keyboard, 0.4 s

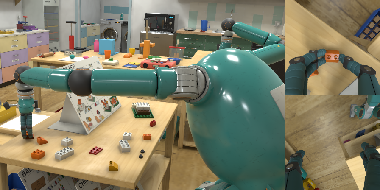R 449 307 1647, -1 100 0, -61 -1 -79, 126, tips 0 -75 146, 12 74 147, -12 74 147. L -432 508 1148, 0 100 0, -28 0 96, 27, tips 0 22 145, 12 -22 146, -12 -22 147. Base. Camera 1251, 1 28 96, 100 -5 0

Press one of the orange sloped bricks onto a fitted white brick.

L> d11 r22 s3 x15 index 0 1 0 middle 0 2 0
